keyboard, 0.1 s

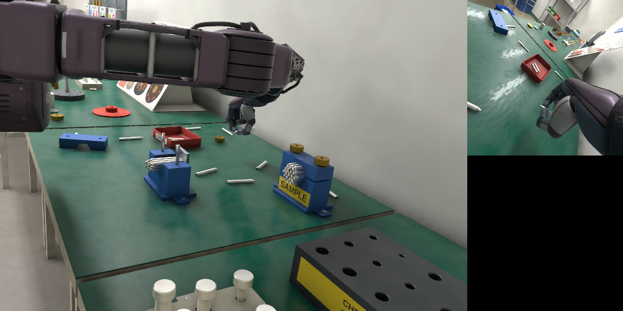R 39 251 886, -1 100 0, -63 0 78, 0, tips 15 32 89, 16 45 91, 5 37 53, -8 36 47, -18 35 43. Base. Camera 312, 4 32 95, 99 -11 0

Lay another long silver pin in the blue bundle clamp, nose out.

> a1 B -13 18 0.0
